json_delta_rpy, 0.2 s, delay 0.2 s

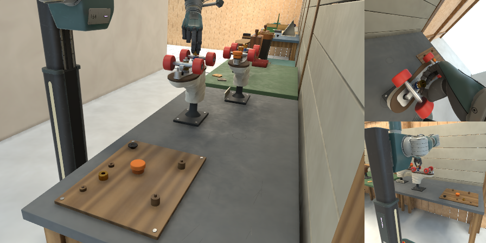R 478 106 1037, 0 1 -100, 34 -94 -1, 15, tips 14 32 124, 24 63 125, 5 59 124, -10 43 56, -22 42 51. Base. Camera 814 -922 1199, -32 86 -40, 93 36 5

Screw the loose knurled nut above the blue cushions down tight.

{"arm": {"position": {"x": -1.4, "y": 0.5, "z": -0.2}, "rotation": {"roll": -0.1, "pitch": 0.1, "yaw": -6.7}, "grip": 0.00, "thumb": {"thumb_x": 0.5, "thumb_y": 1.1, "thumb_z": -1.0}, "index": {"index_x": 0.0, "index_y": -1.0, "index_z": -0.1}, "middle": {"middle_x": 0.5, "middle_y": -0.5, "middle_z": -1.2}}}
